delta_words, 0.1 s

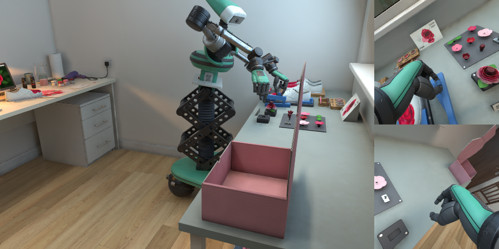R 357 376 1413, 0 100 0, 10 0 -99, 13, tips 15 27 124, 15 67 126, 7 43 74, -10 40 66, -22 40 59. L 540 433 1739, -9 98 -19, -91 0 41, 3, tips 15 -33 124, 16 -57 125, 7 -45 63, -10 -43 56, -22 -41 51. Base. Camera 519, -1 34 94, 100 2 0

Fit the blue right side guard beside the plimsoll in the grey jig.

R right 0 close 1t499500500i500500500m500500500r500500500l500500500 L right 23 up 30 away 24 tipright 1 close 3t503473488i505526487m500500500r500500500l500500500 B500500500
